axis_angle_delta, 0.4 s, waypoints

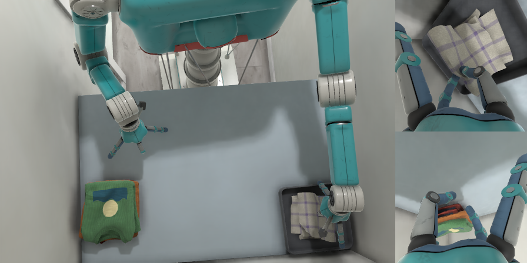R 359 -274 881, 41 0 -91, 86 34 39, 30, tips 0 -21 123, 99 0 106, 0 22 123, -99 0 106. L 673 294 894, 32 12 -94, 6 -99 -11, 1, tips 0 5 122, 99 0 106, 0 -9 123, -98 0 107. Base. Camera 482 -100 1932, -13 2 -99, 16 99 0

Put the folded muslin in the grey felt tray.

right gripper: 3.0; thumb: 0.0 0.0 0.0; index: 0.1 0.0 -0.1; middle: 0.0 0.0 0.0; ring: 0.0 0.0 0.0
left position: 0.0 1.0 -1.1; rotation: -0.47 -0.11 -0.88 1.9; gripper: 0.0; thumb: 0.0 -0.3 -0.2; index: 0.1 0.0 -0.1; middle: 0.0 0.7 -0.3; ring: 0.0 0.0 0.0
